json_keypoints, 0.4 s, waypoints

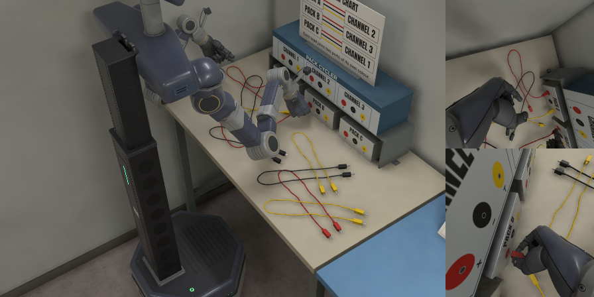R 573 -99 897, 57 43 -70, -2 -84 -54, 2, tips 16 34 124, 16 58 126, 6 45 62, -10 43 56, -22 42 51. L 424 210 1029, 52 -74 -43, -19 -59 79, 13, tips 15 -27 124, 15 -67 125, 6 -44 74, -10 -40 66, -21 -39 59. Base. Camera -512 -1379 2266, 35 64 -69, 85 -53 -6
{"right": {"points": [504.3, -150.5, 980.9, 573.0, -89.2, 903.2, 572.6, -107.8, 891.3], "thumb": [16.0, 34.3, 124.0], "index": [16.4, 57.8, 125.8], "middle": [6.4, 45.0, 62.4], "ring": [-10.2, 43.3, 55.9], "little": [-22.0, 41.8, 50.8]}, "left": {"points": [361.3, 298.2, 1080.7, 421.1, 200.1, 1042.4, 427.3, 219.8, 1016.2], "thumb": [14.8, -27.2, 124.5], "index": [15.1, -67.4, 125.3], "middle": [6.1, -43.7, 74.0], "ring": [-10.2, -40.0, 65.9], "little": [-21.2, -39.1, 59.4]}, "base": [0.0, 0.0, 0.000]}

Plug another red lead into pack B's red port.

{"right": {"points": [505.6, -143.0, 982.1, 578.1, -88.0, 903.2, 576.2, -104.7, 892.4], "thumb": [20.0, 57.3, 115.0], "index": [20.7, 33.3, 114.3], "middle": [6.4, 45.0, 62.3], "ring": [-10.5, 43.0, 55.6], "little": [-21.3, 41.0, 51.5]}, "left": {"points": [361.5, 298.7, 1080.5, 421.3, 200.5, 1042.3, 427.7, 220.5, 1015.8], "thumb": [14.7, -27.4, 124.4], "index": [15.3, -67.9, 125.1], "middle": [6.0, -43.3, 73.9], "ring": [-10.3, -40.2, 65.2], "little": [-21.6, -39.4, 59.4]}, "base": [-0.1, -0.3, 0.000]}
